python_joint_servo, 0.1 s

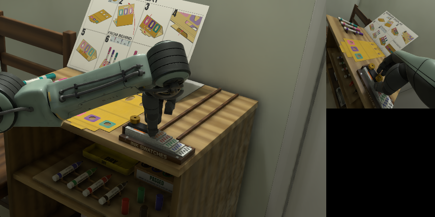R joints 46 21 95 50 -109 -72, 523 -237 58, 12 11 -99, 68 71 16, 32, tips 19 31 148, 31 81 150, 8 82 150, -13 48 80. Torso joints 583. Camera -122 -898 537, 65 63 -43, 73 -68 9
arm.servo_j([0.810, 0.360, 1.663, 0.869, -1.903, -1.265])
arm.gripper.move(0.032)
arm.move_thumb(0.019, 0.031, 0.148)
arm.move_index(0.031, 0.081, 0.150)
arm.move_middle(0.008, 0.082, 0.150)
arm.move_ring(-0.013, 0.048, 0.080)
torso.move(0.583)

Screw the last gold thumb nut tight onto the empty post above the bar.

arm.servo_j([0.809, 0.359, 1.662, 0.867, -1.906, -1.269])
arm.move_thumb(0.019, 0.031, 0.149)
arm.move_index(0.031, 0.082, 0.150)
